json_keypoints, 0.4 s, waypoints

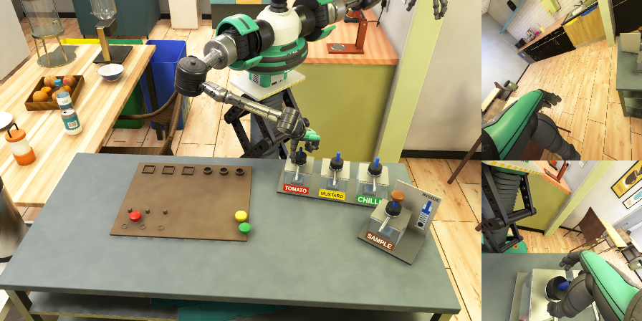R 398 -241 132, 1 1 -100, -10 99 1, 72, tips 14 3 124, 23 90 125, 6 90 125, -10 40 66, -22 39 59. L 380 400 464, 0 0 -100, -100 0 0, 96, tips 15 12 123, 21 -106 124, 4 -106 125, -13 -107 122, -28 -104 102. Base. Camera 1083 -1080 985, -59 49 -64, 65 76 -1
{"right": {"points": [396.1, -241.8, 252.4, 402.4, -286.7, 132.2, 393.2, -195.2, 132.7], "thumb": [14.4, 3.1, 123.9], "index": [23.4, 90.4, 125.2], "middle": [5.9, 89.8, 125.5], "ring": [-9.5, 40.2, 65.8], "little": [-21.6, 39.3, 59.3]}, "left": {"points": [380.7, 399.7, 584.4, 322.5, 399.6, 464.5, 438.5, 399.6, 464.3], "thumb": [15.1, 12.0, 123.1], "index": [21.1, -105.7, 124.2], "middle": [4.0, -106.2, 125.3], "ring": [-12.5, -106.9, 121.6], "little": [-28.1, -104.4, 102.2]}, "base": [0.0, 0.0, 0.000]}

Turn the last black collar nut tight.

{"right": {"points": [375.9, -221.0, 255.5, 382.3, -266.0, 135.3, 373.2, -174.3, 135.8], "thumb": [14.2, 3.2, 124.0], "middle": [5.9, 90.0, 125.5], "ring": [-9.5, 40.3, 65.5], "little": [-21.4, 39.0, 59.3]}, "left": {"points": [381.1, 399.4, 584.4, 322.9, 399.3, 464.5, 438.9, 399.4, 464.3]}, "base": [0.0, -0.1, 0.000]}
